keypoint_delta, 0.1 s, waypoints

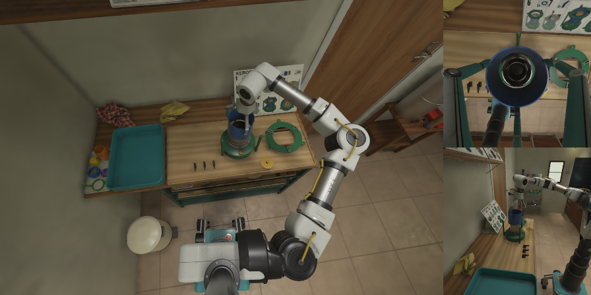R 93 776 532, -2 98 20, 94 9 -33, 126, tips 0 -69 199, 60 34 200, -60 36 200. Base. Camera 1044, 0 90 44, 100 0 0

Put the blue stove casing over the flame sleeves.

R502564493510495505482499518t500516501i483485501m517489500 B499500500
